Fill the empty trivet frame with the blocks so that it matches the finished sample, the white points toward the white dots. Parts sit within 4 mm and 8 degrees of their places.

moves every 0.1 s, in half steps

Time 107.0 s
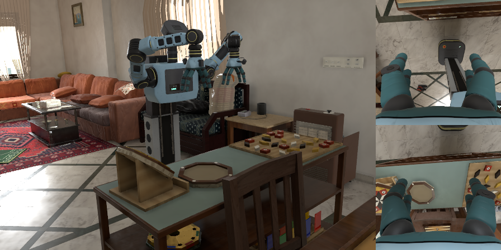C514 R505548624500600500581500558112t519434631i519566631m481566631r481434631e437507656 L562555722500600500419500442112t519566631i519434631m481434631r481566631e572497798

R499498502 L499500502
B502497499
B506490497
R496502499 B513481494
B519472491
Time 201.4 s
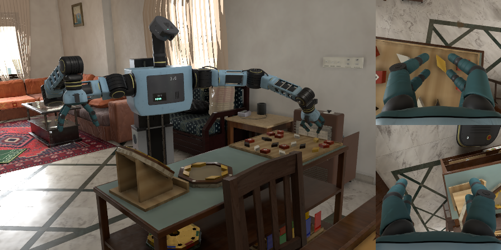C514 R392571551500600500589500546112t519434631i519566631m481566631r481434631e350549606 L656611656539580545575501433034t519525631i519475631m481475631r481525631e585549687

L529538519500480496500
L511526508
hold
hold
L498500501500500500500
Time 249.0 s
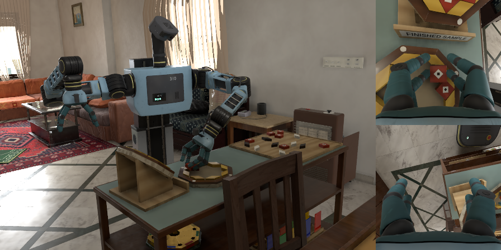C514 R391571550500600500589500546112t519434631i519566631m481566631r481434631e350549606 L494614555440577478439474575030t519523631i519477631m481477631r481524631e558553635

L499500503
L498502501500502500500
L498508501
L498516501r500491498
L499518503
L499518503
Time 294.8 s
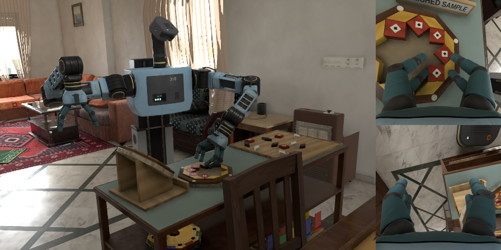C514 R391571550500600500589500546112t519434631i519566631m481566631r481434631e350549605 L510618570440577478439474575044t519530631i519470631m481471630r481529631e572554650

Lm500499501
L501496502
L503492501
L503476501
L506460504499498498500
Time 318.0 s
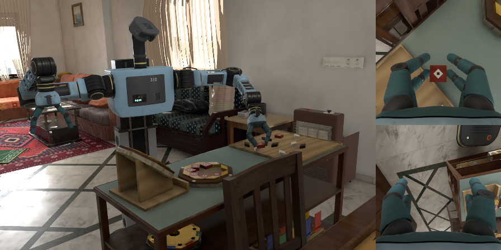C514 R368571546500600500589500546112t519434631i519566631m481566631r481434631e327549601 L574610600504580440401510507030t519523631i519477631m481476631r481524631e559547706

Re498494501 L397494418498544492500e519482423
L399494417497544493500e513484416
L398494416497544493500e511486411
L400492415497544493500e505490404
L400494415497542493500m500506499e499488401
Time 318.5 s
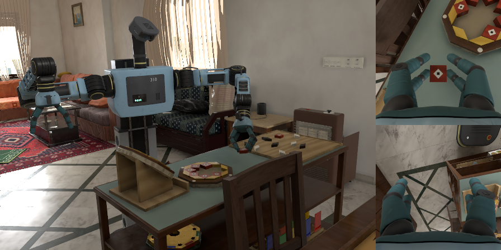C514 R368571546500600500589500546112t519434631i519566631m481566631r481434631e327549602 L549609579487579440411517542030t519523631i519477631m481476631r481524631e562544688

L402494414495542494500r500495499
L402496414494542492500
L403498413492542493500r500494499
L409506419493542494500
L419516428493538494500
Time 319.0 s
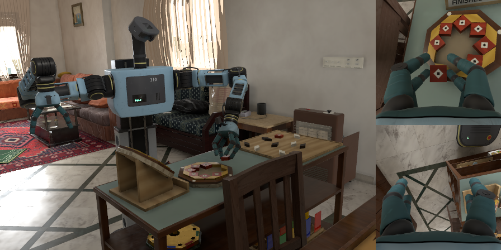C514 R368571546500600500589500546112t519434631i519566631m481566631r481434631e327549602 L527609560473578444430523567030t519523631i519477631m481476631r481524631e559544665

L443526450494530496500
L468532471495520498500m500506499r500494499
L489526490497510499500
hold
hold
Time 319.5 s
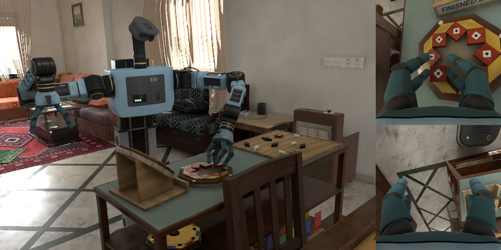C514 R368571546500600500589500546112t519434631i519566631m481566631r481434631e327549602 L521614555467578446438526575030t519523631i519477631m481476631r481524631e555549656

Lm500507499r500493499
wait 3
L504498503r500493498
L504498505m500507498
hold
hold
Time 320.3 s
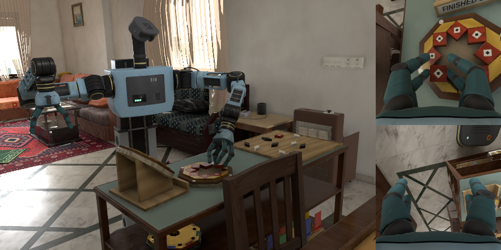C514 R368571546500600500589500546112t519434631i519566631m481566631r481434631e327549602 L522614555467578446438526574030t519523631i519477631m481476632r481524632e555549657

hold
L499502503498502501500r500493498
L497506504m500507498
L497512504499502503500
L499516503r500492497
L501516502
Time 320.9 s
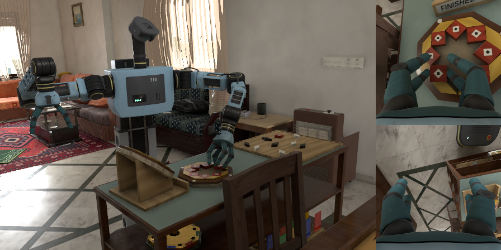C514 R368571546500600500589500546112t519434631i519566631m481566631r481434631e327549602 L522616555466577446439526575030t519523631i519477631m481476631r481524631e555550657

L501516502m500507497
L502510504
L502506504
Lm500508498
hold
hold
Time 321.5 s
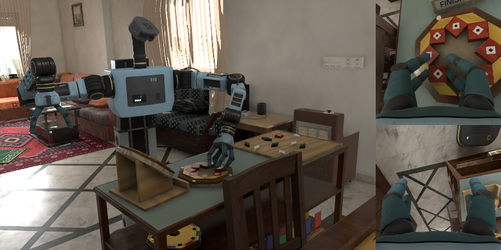C514 R368571546500600500589500546112t519434631i519566631m481566631r481434631e327549602 L522619555466577446439526575030t519523631i519477631m481476631r481523631e555552656

Lt500507500i500493500m500501499r500501499
L503500501501500497500m500500499r500502499
Lm500499499r500503499
L504498498t500502500m500498500r500503500
L505498497m500497500
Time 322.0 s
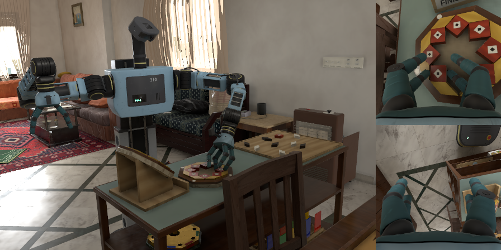C514 R368571546500600500589500546112t519434631i519566631m481566631r481434631e327549602 L522619555467578446439526575044t519530631i519470631m481475630r481527630e555551656

L506498495m500496501r500503501
L508496494m500496501r500503501
L508496494r500503501
hold
L502498499
